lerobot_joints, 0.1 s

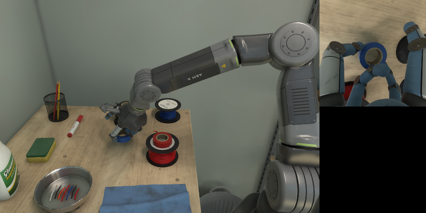R joints -131 -29 -100 113 125 -44 -41, 536 141 52, 47 7 -88, 15 -99 0, 56, tips 0 -36 147, 86 0 147, 1 35 148, 21 0 95. Camera -57 508 561, 64 -58 -50, -67 -74 1
{"j1.pos": -130.8, "j2.pos": -29.2, "j3.pos": -99.9, "j4.pos": 112.6, "j5.pos": 125.0, "j6.pos": -44.2, "j7.pos": -41.1, "grip.pos": 37, "thumb_x.pos": 0.0, "thumb_y.pos": -36.4, "thumb_z.pos": 146.9, "index_x.pos": 85.7, "index_y.pos": 0.0, "index_z.pos": 146.7, "middle_x.pos": 0.7, "middle_y.pos": 35.2, "middle_z.pos": 147.9, "ring_x.pos": 20.6, "ring_y.pos": 0.0, "ring_z.pos": 94.6}

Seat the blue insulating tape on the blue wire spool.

{"j1.pos": -117.8, "j2.pos": -29.8, "j3.pos": -93.6, "j4.pos": 111.5, "j5.pos": 129.0, "j6.pos": -46.2, "j7.pos": -49.7, "grip.pos": 27, "thumb_x.pos": 0.0, "thumb_y.pos": -26.4, "thumb_z.pos": 144.1, "index_x.pos": 85.6, "index_y.pos": 0.0, "index_z.pos": 146.8, "middle_x.pos": 0.3, "middle_y.pos": 18.7, "middle_z.pos": 142.9, "ring_x.pos": 20.7, "ring_y.pos": 0.0, "ring_z.pos": 95.2}
